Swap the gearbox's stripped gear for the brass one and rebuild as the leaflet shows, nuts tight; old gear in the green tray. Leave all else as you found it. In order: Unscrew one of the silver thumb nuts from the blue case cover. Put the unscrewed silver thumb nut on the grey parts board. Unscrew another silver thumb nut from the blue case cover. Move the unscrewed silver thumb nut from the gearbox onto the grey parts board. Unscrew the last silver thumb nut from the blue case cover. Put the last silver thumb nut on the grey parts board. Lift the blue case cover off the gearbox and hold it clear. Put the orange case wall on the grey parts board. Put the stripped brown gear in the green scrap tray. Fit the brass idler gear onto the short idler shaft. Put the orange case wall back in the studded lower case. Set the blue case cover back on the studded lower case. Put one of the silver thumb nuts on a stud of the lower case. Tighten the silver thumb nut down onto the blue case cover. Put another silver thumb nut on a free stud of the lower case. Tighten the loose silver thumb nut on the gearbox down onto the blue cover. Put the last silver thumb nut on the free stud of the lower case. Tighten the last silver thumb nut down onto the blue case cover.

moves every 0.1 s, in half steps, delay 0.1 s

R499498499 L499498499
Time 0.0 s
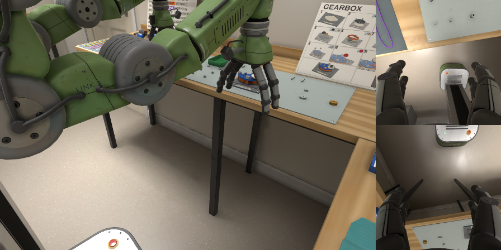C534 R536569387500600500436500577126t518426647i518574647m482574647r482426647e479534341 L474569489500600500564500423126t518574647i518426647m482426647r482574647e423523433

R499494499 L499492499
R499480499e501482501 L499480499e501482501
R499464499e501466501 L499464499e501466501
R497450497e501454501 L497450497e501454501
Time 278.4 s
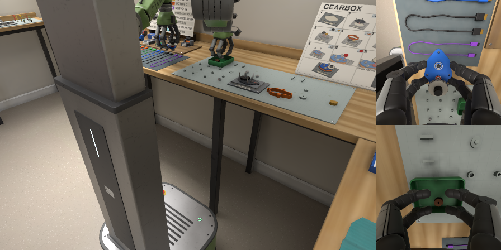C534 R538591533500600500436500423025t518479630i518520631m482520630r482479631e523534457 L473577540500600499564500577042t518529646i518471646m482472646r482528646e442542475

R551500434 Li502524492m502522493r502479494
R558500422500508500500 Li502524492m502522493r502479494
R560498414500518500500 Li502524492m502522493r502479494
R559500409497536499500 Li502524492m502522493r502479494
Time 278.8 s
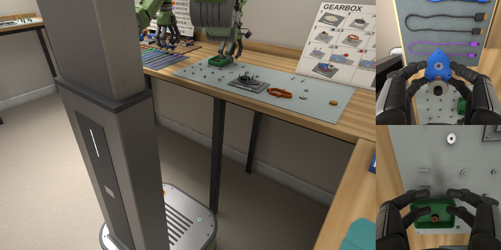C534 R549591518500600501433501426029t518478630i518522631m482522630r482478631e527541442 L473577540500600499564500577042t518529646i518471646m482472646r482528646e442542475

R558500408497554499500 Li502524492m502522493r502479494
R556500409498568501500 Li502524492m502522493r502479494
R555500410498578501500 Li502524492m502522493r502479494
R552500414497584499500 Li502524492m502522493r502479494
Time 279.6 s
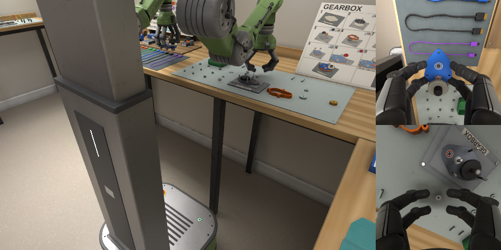C534 R573591481499600501403499523029t518478630i518522631m482522630r482478631e529550420 L473577540500600499564500577042t518529646i518471646m482472646r482528646e442542475

R547500428497590499500 Li502524492m502522493r502479494
R549498430498588501500 Li502524492m502522493r502479494
R552500428498588501500 Li502524492m502522493r502479494
R555500426497584499500 Li502524492m502522493r502479494
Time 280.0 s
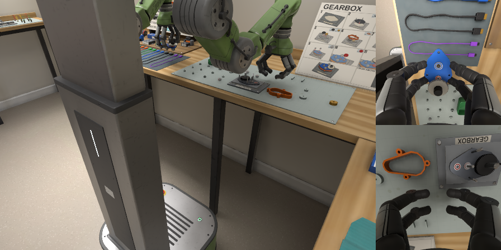C534 R583591466499600501438499578029t518478630i518522631m482522630r482478631e530552415 L473577540500600500564500577042t518529646i518471646m482472646r482528646e442542475

R558500427499578498500 Li502524492m502522493r502479494
R561500427499570498500 Li502524492m502522493r502479494
R561500424498562501500 Li502524492m502522493r502479494
R563498423500542500500 Li502524492m502522493r502479494
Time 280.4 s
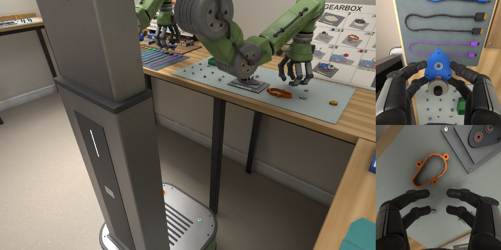C534 R596591450500600501490499599029t518478630i518522631m482522630r482478631e535553412 L473577540500600500564500577042t518529646i518471646m482472646r482528646e442542475

R561498420499522498500 Li502524492m502522493r502479494
R555500426 Li502524492m502522493r502479494
R549500435499502498500 Li502524492m502522493r502479494
R537504449 Li502524492m502522493r502479494
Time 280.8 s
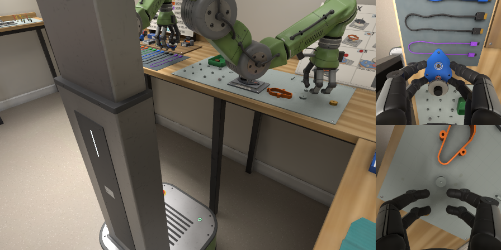C534 R609591434499600501505499600029t518478630i518522631m482522630r482478631e541552409 L474577540500600500564500577042t518529646i518471646m482472646r482528646e442542475

R524510466 Li502524492m502522493r502479494
R510510482 Li502524492m502522493r502479494
R501502494 Li502524492m502522493r502479494
Li502524492m502522493r502479494
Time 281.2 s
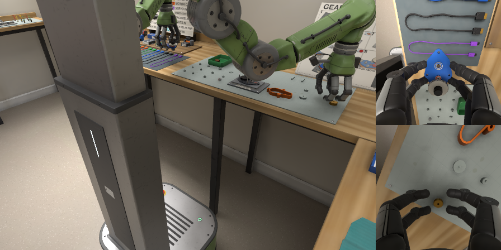C534 R614593428499600501505499600029t518478630i518522631m482522630r482478631e543552407 L474577540500600500564500577042t518529646i518471646m482472646r482528646e442542475

Li502524492m502522493r502479494
Li502524492m502522493r502479494
Li502524492m502522493r502479494
Li502524492m502522493r502479494
Li502524492m502522493r502479494
Li502524492m502522492r502479494
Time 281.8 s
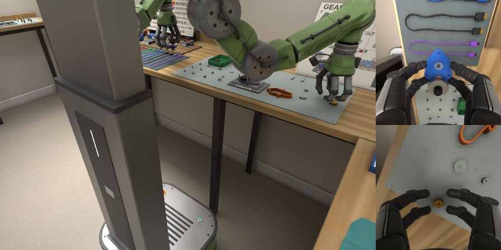C534 R614593428500600500505500600029t518478630i518522631m482522630r482478631e543552408 L474577540500600500564500577042t518529646i518471646m482472646r482528646e442542475

Li502524492m502522492r502479494
Li502524492m502522493r502479494
R496498500 Li502524492m502522493r502479494
Li502524492m502522493r502479494
Li502524492m502522493r502479494
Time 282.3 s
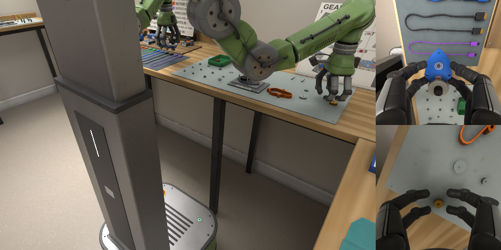C534 R614593428500600500505500600029t518478630i518522631m482522630r482478631e543552408 L474577540500600500564500577042t518529646i518471646m482472646r482528646e442542475

Li502524492m502522493r502479494
Li502524492m502522493r502479494
R500504500500504500500 Li502524492m502522493r502479494
R504518502500514500500 Li502524492m502522493r502479494
R507526503500518500500 Li502524492m502522493r502479494
R504522502 Li502524492m502522493r502479494
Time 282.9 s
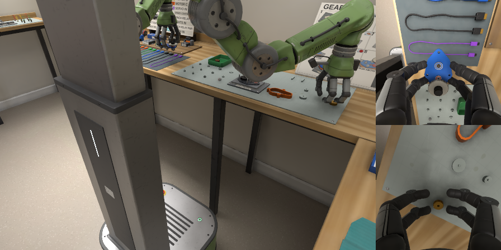C534 R615596429500600500513500599029t518478630i518522631m482522630r482478631e543554408 L473577540500600500564500577042t518529646i518471646m482472646r482528646e442542475

R500516500 Li502524492m502522493r502479494
Li502524492m502522493r502479494
Li502524492m502522493r502479494
Li502524492m502522493r502479494
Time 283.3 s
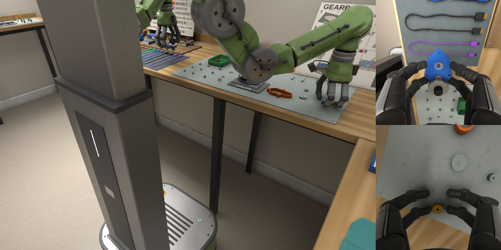C534 R615599429500600500514500599029t518478630i518522631m482522630r482478631e543554408 L474577540500600500564500577042t518529646i518471646m482472646r482528646e442542475

Rt500506500i500495500m500496500r500504500 Li502524492m502522493r502479494
Rm500495500r500505500 Li502524492m502521493r502479494
Rt500506500i500495500m500495500r500505500 Li502524492m502521493r502479494
Ri500495500m500495500r500505500 Li501524492m502522493r502479494
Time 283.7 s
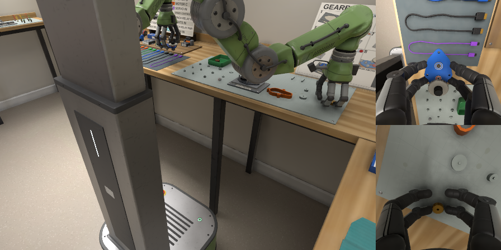C534 R615599429500600500514500599019t518484630i518518631m482518630r482482631e543554408 L474577540500600500564500577042t518529646i518471646m482472646r482528646e442542475

Rm500496500r500504500 Li501524492m502522493r502479494
Rt500497500i500499500m500499500r500501500 Li501524492m501521493r502479494
Rt500499499i500498498m500497498r500503498 Li501524492m501521493r502479493
Rt500499499 Li501524492m501521493r502479494
Rt500502499i500497498m500496498r500504498 Li501524492m501522493r502479494
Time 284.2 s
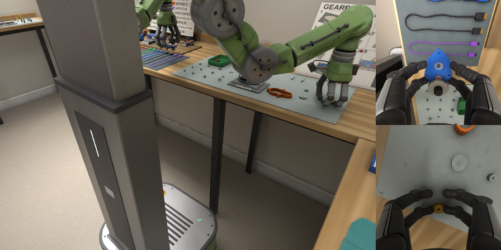C534 R615598429500600500514500599016t518483630i518515630m482516630r482484630e543554408 L473577540500600500564500577042t518529646i518471646m482472646r482528646e442542475

Ri500498500 Li501524492m501522493r502479494
Li501524492m501521493r501479493
Li501524492m501521493r501479493
Li501524492m501521493r501479494
Li501524492m501521493r501479494
Li501524492m501521493r501479494
Li501524492m501521493r501479494
Li501524492m501521493r501479494
Li501524492m501521493r501479494
Li501524492m501521493r501479494
R497496499 Li501524492m501521493r501479493
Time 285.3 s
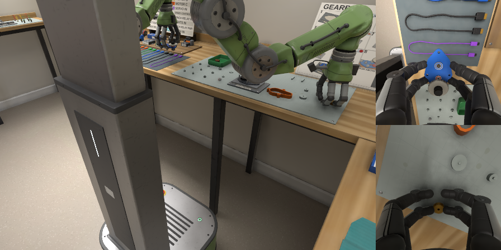C534 R615598429500600500514500599012t518485629i518512629m482516630r482484630e543554408 L474577540500600500564500577042t518529646i518471646m482472646r482528646e442542475

R497490499 Li501524492m501521493r501479493
R499484498 Li501524492m501521493r501479494
R499480498 Li501524492m501521493r501479494
R499480498 Li501524492m501521493r501479494
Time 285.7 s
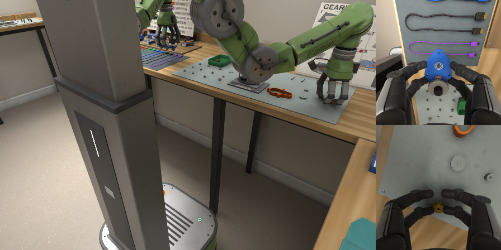C534 R615596429500600500514500599012t518485629i518512629m482516630r482484630e543554408 L474577540500600500564500577042t518529646i518471646m482472646r482528646e442542475

Li501524492m501521493r501479494
Li501524492m501521493r501479493
Li501524492m501521493r501479493
Li501524492m501521493r501479493
R497490499500498500500 Li501524492m501521493r501479494
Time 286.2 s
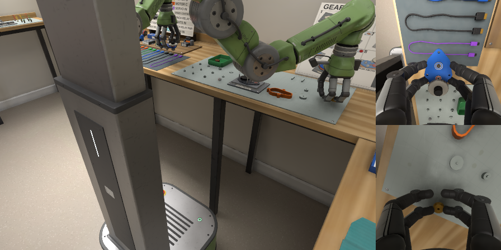C534 R615595429500600500514500599012t518485629i518512629m482516630r482484630e544553408 L474577540500600500564500577042t518529646i518471646m482472646r482528646e442542475

R494474499500488500500 Li501524492m501521493r501479494
R483460503500472500500 Li501524492m501521493r501479494
R465456515500452500500 Li501524492m501521493r501479493
R447462525500436500500 Li501524492m501521493r501479493
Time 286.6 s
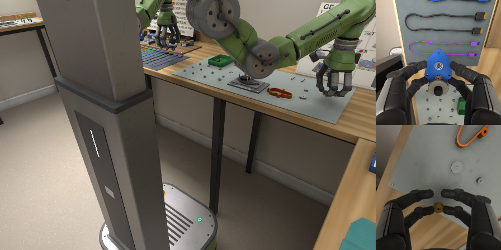C534 R611588430500600500494500600012t518485629i518512629m482516630r482484630e542550408 L474577540500600500564500577042t518529646i518471646m482472646r482528646e442542475

R436478533500422500500 Li501524492m501521493r501479493
R432492535500414500500 Li501524492m501521493r501479494
R435498535500410500500 Li501524492m501521493r501479494
R441500534501410502500 Li501524492m501521493r501479493
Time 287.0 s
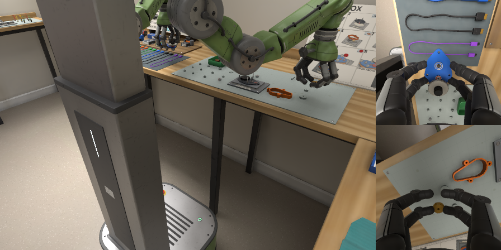C534 R599585437501600500444500583012t518485629i518512629m482516630r482484630e534548408 L473577540500600500564500577042t518529646i518471646m482472646r482528646e442542475

R446500534501410502500 Li501524492m501521493r501479493
R449500532500412500500 Li501524492m501521493r501479493
R449498536500412500500 Li501524492m501521493r501479493
R449498539501410502500 Li501524492m501521493r501479494
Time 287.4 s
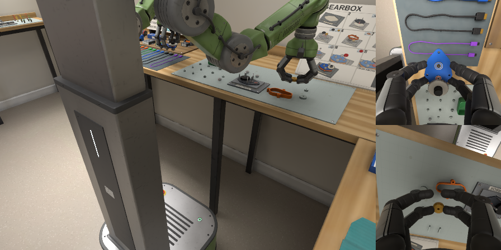C534 R588585444500600500405500530012t518485629i518512629m482516630r482484630e526547406 L474577540500600500564500577042t518529646i518471646m482472646r482528646e442542475

R446498543501410502500 Li501524492m501521493r501479494
R444500546500412500500 Li501524492m501521493r501479493
R440500551500412500500 Li501524492m501521493r501479493
R438500552501418502500 Li501524492m501521493r501479493
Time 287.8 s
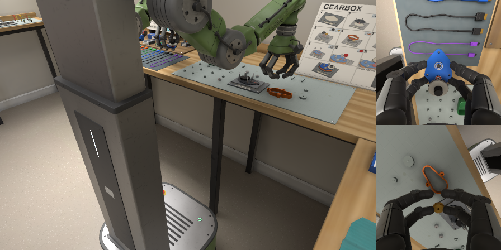C534 R576585454500600499407500464012t518485629i518512629m482516630r482484630e521544406 L473577540500600500564500577042t518529646i518471646m482472646r482528646e442542475

R441498548501434502500 Li501524492m501521493r501479493
R448498541503450501500 Li501524492m501521493r501479493
R461498529503468501500 Li501524492m501521493r501479493
R476498517501482502500 Li501524492m501521493r501479494
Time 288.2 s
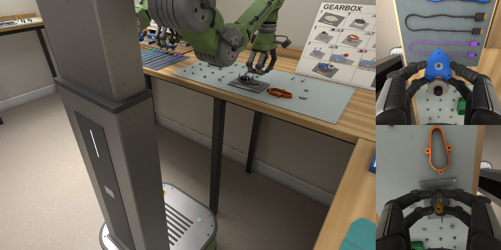C534 R565585464500600500432500427012t518485629i518512629m482516630r482484630e518543406 L473577540500600500564500577042t518529646i518471646m482472646r482528646e442542475

R488500507500492500500 Li501524492m501521493r501479494
Li501524492m501521493r501479493
Li501524492m501521493r501479493
Li501524492m501521493r501479493
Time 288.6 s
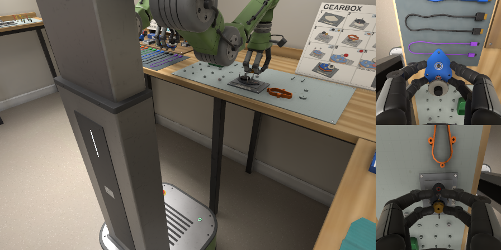C534 R562585466500600500436500423012t518485629i518512629m482516630r482484630e518543406 L473577540500600500564500577042t518529646i518471646m482472646r482528646e442542475

Li501524492m501521493r501479493
Li501524492m501521493r501479493
R501498497 Li501524492m501521493r501479493
Li501524492m501521493r501479493
Li501524492m501521493r501479493
Li501524492m501521493r501479493
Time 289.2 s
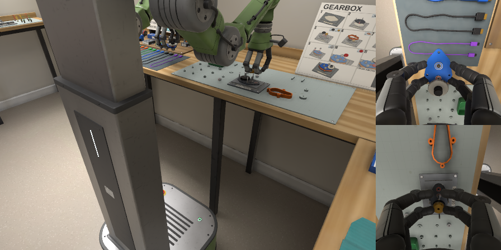C534 R562585466500600500436500423012t518485629i518512629m482516630r482484630e518543406 L473577540500600500564500577042t518529646i518471646m482472646r482528646e442542475

Li501524492m501521493r501479493
Li501524492m501521494r501479494
Li501524492m501521494r501479494
Li501524492m501521493r501479493
Li501524492m501521493r501479493
Li501524492m501521493r501479494
Li501524492m501521493r501479494
R501504494 Li501524492m501521493r501479494
R505512492 Lt500483495i501524492m501521493r501479493
R505516492 Li501524492m501521493r501479493
R501516494 Li501524492m501521493r501479493
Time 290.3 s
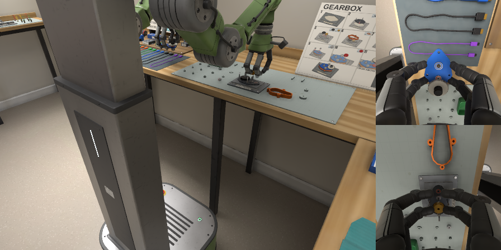C534 R563587465500600500436500423012t518485629i518512629m482516630r482484630e518543406 L473577540500600500564500577042t519529646i518471646m482472646r482528646e442542475

R501512497 Li501524492m501521493r501479493
R501506497 Li501524492m501521493r501479493
R499502498 Li501524492m501521493r501479493
R499504498 Li501524492m501521493r501479493
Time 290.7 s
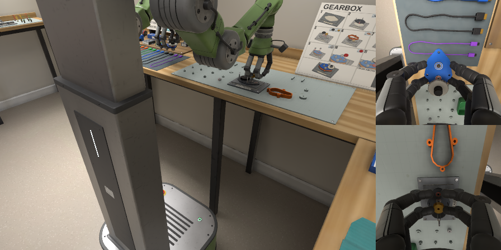C534 R564589465500600500436500423012t518485629i518512629m482516630r482484630e518545406 L473577540500600500564500577042t519529646i518471646m482472646r482528646e442542475

R499504498 Li501524492m501521493r501479494
R499502498 Li501524492m501521493r501479494
Li501524492m501521493r501479493
Li501524492m501521493r501479493
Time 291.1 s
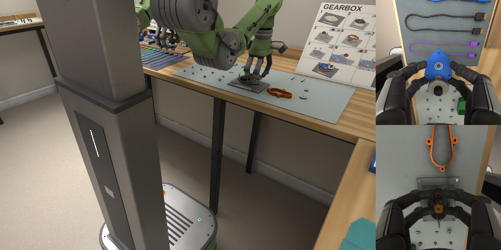C534 R563590465500600500436500423012t518485629i518512629m482516630r482484630e517545405 L473577540500600500564500577042t519529646i518471646m482472646r482528646e442542475

Li501524492m501521493r501479493
R499500498 Li501524492m501521493r501479493
Li501524492m501521493r501479493
R499502498 Li501524492m501521493r501479493
R499504498 Li501524492m501521494r501479494
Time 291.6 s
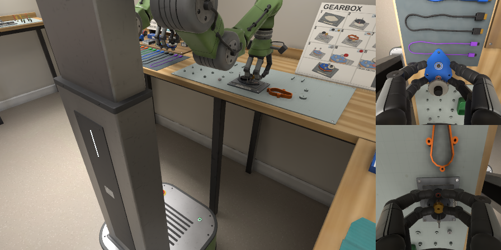C534 R563590465500600500436500423012t518485629i518512629m482516630r482484630e517545405 L473577540500600500564500577042t519529646i518471646m482472646r482528646e442542475

R499506498 Li501524492m501521494r501479494
R499506498 Li501524492m501521493r501479493
R499508498 Li501524492m501521493r501479493
R499508498 Li501524492m501521493r502479493
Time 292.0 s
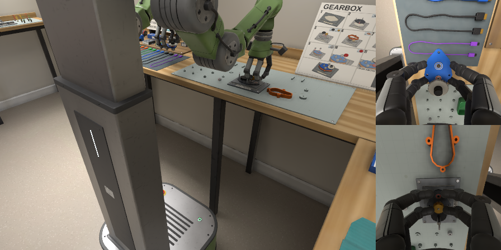C534 R564592465500600500436500423012t518485629i518512629m482516630r482484630e517546405 L473577540500600500564500577042t519529646i518471646m482472646r482528646e442542475

R499506498 Li501524492m502521493r502479493
R499504498 Li502524492m502521493r502479493
R499504498 Li502524492m502521493r502479493
R499504498 Li502524492m502521494r502479494
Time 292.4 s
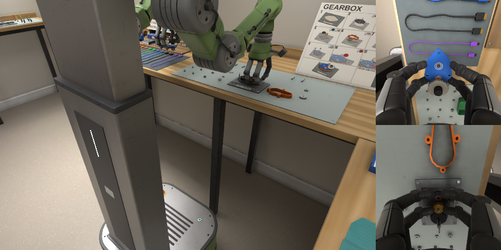C534 R564593465500600500436500423012t518485629i518512629m482516630r482484630e517546405 L473577540500600500564500577042t519529646i518471646m482472646r482528646e442542475

Li502524492m502521494r502479494
Li502524492m502521493r502479493
R497500499 Li502524492m502521493r502479493
Li502524492m502521493r502479493
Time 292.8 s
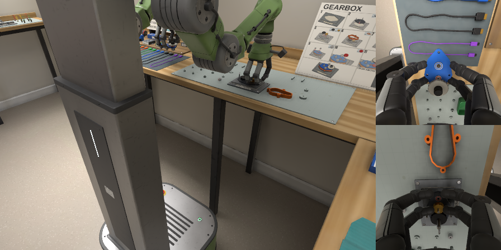C534 R564593465500600500436500423012t518485629i518512629m482516630r482484630e517547405 L473577540500600500564500577042t519529646i518471646m482472646r482528646e442542475

Li502524492m502521493r502479493
Rt500499500i500501500m500498499r500503499 Li502524492m502521493r502479493
Rt500497501i500505501m500501500r500499500 Li502524492m502521494r502479494
Rt500494501i500509501m500506500r500494500 Li502524492m502521494r502479494
Rt500493501i500509501m500507500r500493500 Li502524492m502521493r502479493
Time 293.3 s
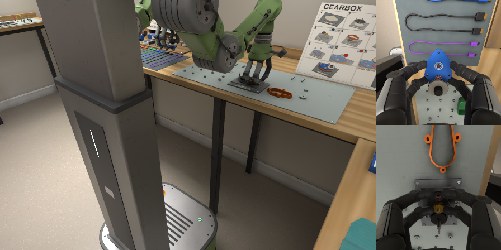C534 R563593465500600500436500423016t518483630i518515630m482516630r482484630e517547405 L473577540500600500564500577042t519529646i518471646m482472646r482528646e442542475

R499500498m500508501r500492501 Li502524492m502521493r502479493
Rm500506501r500494501 Li502524492m502521493r502479493
Rm500505501 Lt499483495i502524492m502521493r502479493
Ri500501500 Li502524492m502521494r502479494
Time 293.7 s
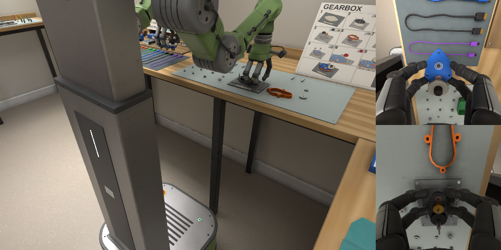C534 R564594465500600500436500423030t518477630i518522631m482524630r482476631e517547405 L473577540500600500564500577042t519529646i518471646m482472646r482528646e442542475

Li502524492m502521494r502479494
Li502524492m502521493r502479493
Rm500500501 Li502524492m502522493r502479493
Rm500499500 Li502524492m502522493r502479494
Rr500501500 Li502524492m502522493r502479494
Rm500498500 Li502524492m502521493r502479494
R500494500m500498500 Li502524492m502521493r502479493
R500490500m500498500r500501500 Li502524492m502521493r502479493
R499488498m500498500r500501500 Li502524492m502521493r502479493
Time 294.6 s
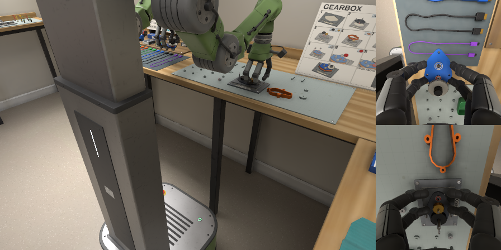C534 R564593465500600500436500423030t518477630i518523631m482524631r482476631e517546405 L473577540500600500564500577042t518529646i518471646m482472646r482528646e442542475

R498484497 Li502524492m502521493r502479494
R499476498r500501500 Li502524492m502522493r502479494
R499468498m500499499 Li502524492m502521493r502479494
R499462498 Li502524492m502521493r502479493
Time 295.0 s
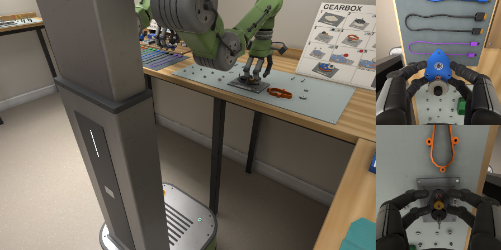C534 R564589465500600500436500423030t518477631i518523631m482523631r482477631e518544406 L473577540500600500564500577042t518529646i518471646m482472646r482528646e442542475

R501462497m500500499 Li502524492m502521493r502479493
R501468497m500501500 Li502524492m502521493r502479493
R501478497 Li502524492m502521493r502479494
Li502524492m502521493r502479494
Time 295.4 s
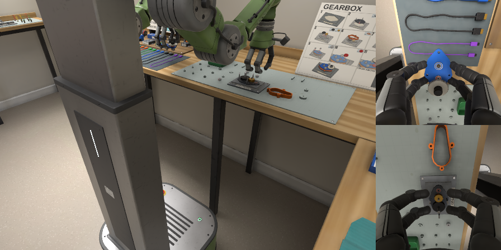C534 R564582465500600500436500423030t518477631i518523631m482523630r482477631e518541406 L473577540500600500564500577042t518529646i518471646m482472646r482528646e442542475

Li502524492m502521493r502479494
Li502524492m502521493r502479493
Li502524492m502521493r502479493
Rt500498502i500502502m500502502r500498502 Li502524492m502521493r502479493
Rt500488511i500513511m500513511r500488511 Li502524492m502521493r502479493
Rt500473516i500531517m500531517r500469517 Li502524492m502521493r502479494
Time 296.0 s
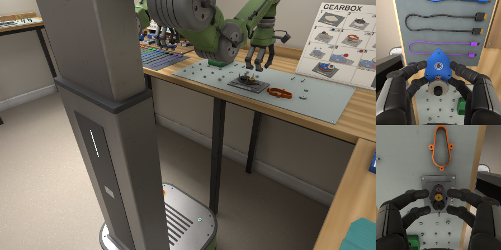C534 R564581465500600500436500423033t518476632i518524632m482524632r482476632e518540406 L473577540500600500564500577042t518529646i518471646m482472646r482528646e442542475

Rt500458513i500539514m500539514r500461514 Li502524492m502521493r502479494
Ri500533506m500533506r500466506 Li502524492m502521493r502479494
Rt500478500i500523499m500523500r500477499 Li502524492m502521493r502479493
Rt500489499 Li502524492m502521493r502479493
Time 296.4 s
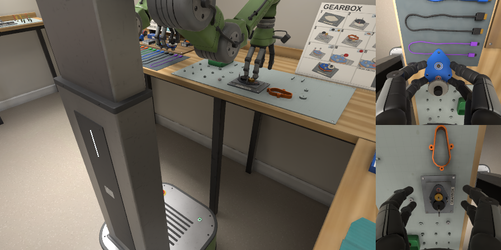C534 R564581465500600500436500423110t518437648i518562648m482562648r482437649e518540406 L473577540500600500564500577042t518529646i518471646m482472646r482528646e442542475

Rm500505499 Li502524492m502521493r502479493
R499498498 Li501524492m502521493r502479493
R504498495t500511500i500494500m500495500r500505500 Li501524492m502521493r502479494
R510498486t500513500i500488500m500489500r500511500 Li501524492m501521493r502479494
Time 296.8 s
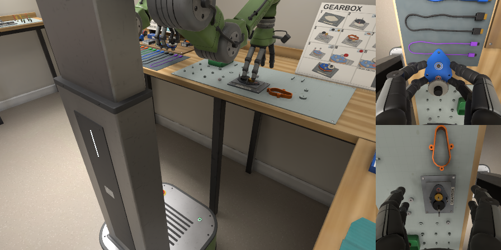C534 R564581465500600500436500423126t518426647i518574647m482574647r482426647e518540406 L473577540500600500564500577042t518529646i518471646m482472646r482528646e442542475

R520500478i500488500m500489500r500511500 Li501524492m501521493r501479494
R524500474t500507499i500489499m500490499r500511499 Li501524492m501521493r501479493
R528500466t500506499i500489499m500490499r500511499 Li501524492m501521493r501479493
R532498464t500505500i500489500m500489500r500511500 Li501524492m501521493r501479493
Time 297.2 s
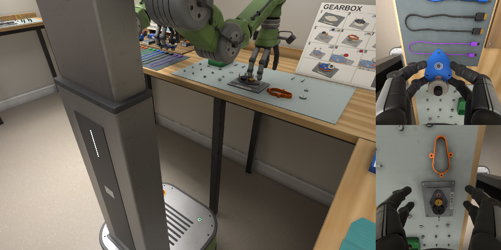C534 R568581460500600500436500423102t518441647i518558647m482560647r482441647e518540405 L473577540500600500564500577042t518529646i518471646m482472646r482528646e442542475

R535500462t500505500i500488500m500488500r500512500 Li501524492m501521494r501479494
R538502458500500500500t500506500i500487500m500488500r500513500 Li501524492m501521493r501479494
R537506461t500508500i500489500m500488500r500512500 Li501524492m501521493r501479494
R533512466t500508500i500495500m500495500r500505500 Li501524492m501521493r501479493
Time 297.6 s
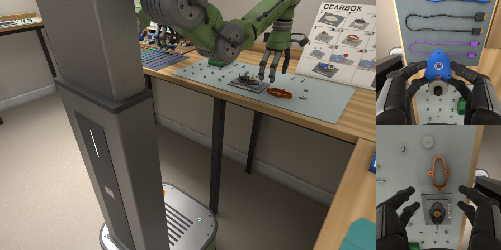C534 R576582452499600500436500423080t518448647i518544646m482546647r482456646e519540404 L473577540500600500564500577042t518529646i518471646m482472646r482528646e442542475

R524520474t500509500i500497500m500495500r500504500 Li501524492m501521493r501479493
R515524482t500509500 Li501524492m501521493r501479493
R507524489t500499500i500494500m500495500r500506500 Li501524492m501521494r501479494
R503522493t500501500i500493500m500493500r500507500 Li501524492m501521493r501479494
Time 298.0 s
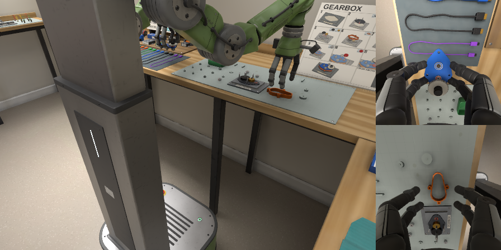C534 R581586447499600500436500423065t518459647i518540646m482540647r482461646e520542404 L473577540500600500564500577042t518529646i518471646m482472646r482528646e442542475

R501514497t500501500i500499500m500499500r500501500 Li501524492m501521493r501479494
Rt500506500i500497500m500496500r500503500 Li501524492m501521493r501479493
Rt500503500i500504500m500503500r500496500 Li501524492m501521493r501479493
Li501524492m501521493r501479493
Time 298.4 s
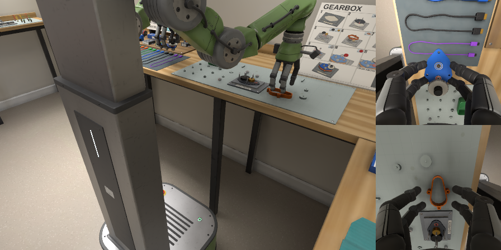C534 R582589447500600500436500423059t518460647i518535646m482536647r482465647e520543404 L473577540500600500564500577042t518529646i518471646m482472646r482528646e442542475

Li501524492m501521494r501479494
Li501524492m501521494r501479494
Li501524492m501521493r501479494
Li501524492m501521493r501479493
Li501524492m501521493r501479493
R499508498 Li501524492m501521493r501479493
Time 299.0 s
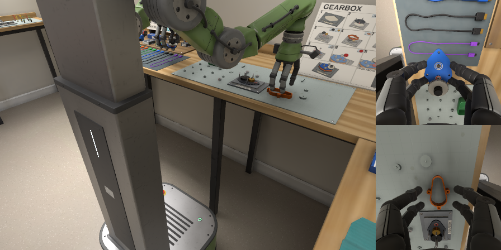C534 R582589447500600500436500423062t518461647i518539646m482538647r482461647e520543404 L473577540500600500564500577042t518529646i518471646m482472646r482528646e442542475

R497524499500498500500 Li501524492m501521493r501479494
R498530501 Li501524492m501521493r501479494
R500528500502498499500 Li501524492m501521493r501479494
R499520498 Li501524492m501521493r501479493
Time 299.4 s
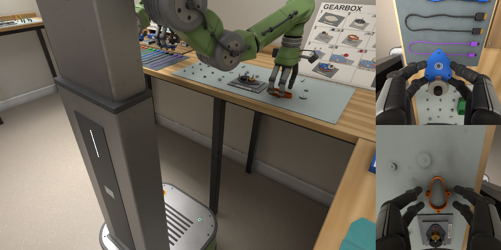C534 R582594447500600500437500422062t518461647i518539646m482538647r482461647e519545404 L473577540500600500564500577042t518529646i518471646m482472646r482528646e442542475

Li501524492m501521493r501479493
Li501524492m501521493r501479493
Rt500503500i500497500m500497500r500503500 Li501524492m501521494r501479494
Rt500508500i500492500m500492500r500508500 Li501524492m501521494r501479494
